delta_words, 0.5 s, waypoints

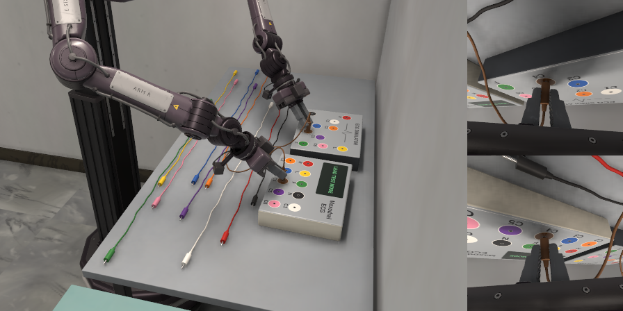R 118 671 969, 68 70 21, -29 0 96, 11. L 223 672 1242, 48 71 -52, 73 0 68, 11. Base. Camera 751, 0 54 84, 100 0 0

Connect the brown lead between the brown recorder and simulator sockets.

R left 4 down 19 near 1 tipleft 2 close 11 L left 3 down 18 away 2 tipaway 1 tipleft 1 close 11 B500500500
